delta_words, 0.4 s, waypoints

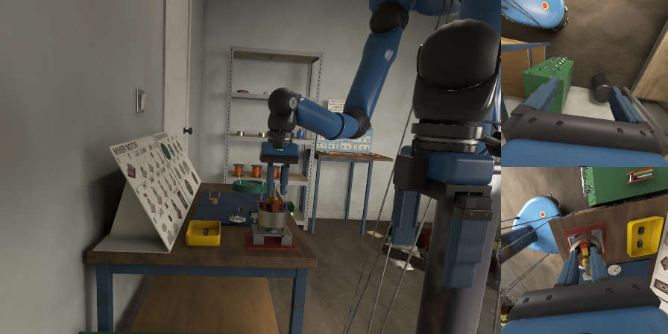R 79 190 810, 0 100 0, -100 0 -5, 24. L 219 149 355, 0 100 0, 7 0 -100, 94. Base. Camera 350, 1 16 99, 100 -6 0

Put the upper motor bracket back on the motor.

R left 5 up 31 away 51 ccw 28 open 46 B500500500
